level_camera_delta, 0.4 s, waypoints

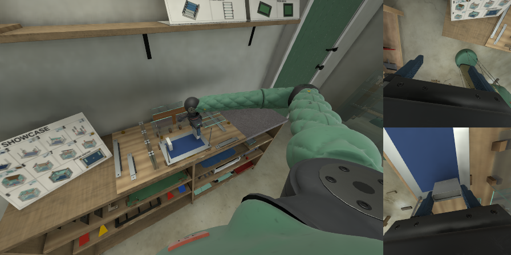R 31 592 594, 13 99 7, -45 0 89, 63. L -733 105 35, 0 100 0, 89 0 45, 110. Base. Head -27 43. Camera 1540, 0 69 72, 100 0 0

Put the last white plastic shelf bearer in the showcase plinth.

R500503501500500500490 L500500501500500500500 B500500500 E501500
